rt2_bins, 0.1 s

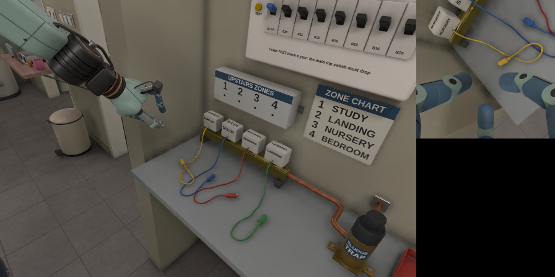R 507 -81 250, 66 -8 -75, -75 -1 -66, 32, tips 0 -24 147, 21 12 147, -21 12 147. Camera 118 -540 584, 67 48 -56, 60 -80 3

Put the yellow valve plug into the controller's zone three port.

0 133 126 120 130 128 143 195 128 128 128 128 128 128 128 128 128
